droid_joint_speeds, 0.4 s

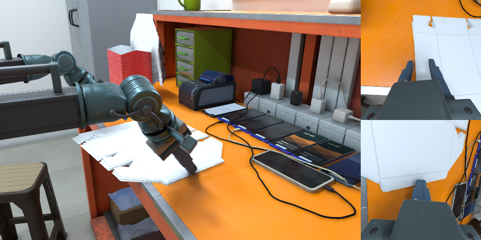R joints -42 221 237 15 -58 -103, 752 522 19, 25 51 -82, 56 61 55, 0. L joints 59 64 97 16 -52 -8, 459 753 35, 51 42 -76, 78 -60 19, 34. Torso joints 487. Camera 909 -61 366, -28 89 -36, 96 29 -1

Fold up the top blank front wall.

[-0.04, -0.003, -0.003, -0.02, 0.01, 0.04, 1.00, 0.00, 0.000, 0.000, 0.00, 0.00, 0.00, 0.58, 0.000]
